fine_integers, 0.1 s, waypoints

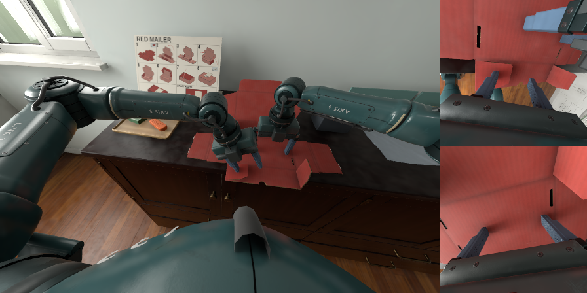R 485 -107 15, 1 0 -100, 2 -100 0, 110. L 383 -29 36, 1 -47 -88, 0 -88 47, 61. Base. Head 9 46. Camera 106 13 392, 69 10 -72, 15 -99 0
48452,-10712,1484,-31413,-253,-109,10970,38253,-2942,3616,26514,90,126,6128,0,0,0,1504,8006

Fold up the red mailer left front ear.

48460,-10846,390,-31402,-185,-33,11000,38341,-2680,3674,26749,3,435,5061,17,24,-1,1531,7996
